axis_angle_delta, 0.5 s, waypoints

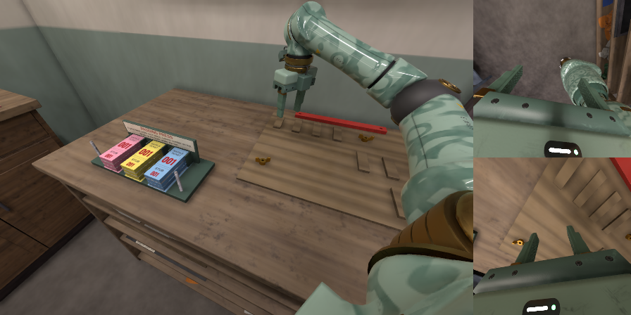R 512 -486 128, 0 -3 -100, -14 -99 3, 56. L 320 404 58, 0 0 -100, 0 -100 0, 110. Base. Head -37 41. Camera 199 -50 386, 60 -45 -66, -60 -80 0

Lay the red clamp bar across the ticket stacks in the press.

right position: -6.6 -18.5 0.1; rotation: -0.19 0.00 0.98 22.8
left position: 0.0 0.0 0.0
base: 0.0 0.0 0.0
